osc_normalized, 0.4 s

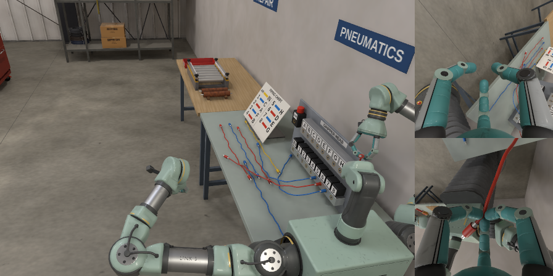R 330 -252 470, -33 26 -91, -67 -74 3, 3, tips 0 -10 132, 7 6 132, -6 5 132. L 447 433 329, 62 0 -79, 79 0 62, 31, tips 0 24 147, 20 -12 147, -20 -11 146. Base. Camera -472 505 1112, 83 -18 -52, -19 -98 4

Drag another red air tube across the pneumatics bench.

[0.004, 0.003, 0.000, 0.000, 0.000, 0.000, 1.00, 0.000, 0.000, 0.000, 0.000, 0.000, 0.000, 0.000, 0.000, 0.000, 0.004, 0.003, -0.002, 0.000, 0.000, 0.000, 0.56, 0.000, 0.000, 0.000, 0.000, 0.000, 0.000, 0.000, 0.000, 0.000, 0.000, 0.076, 0.000]
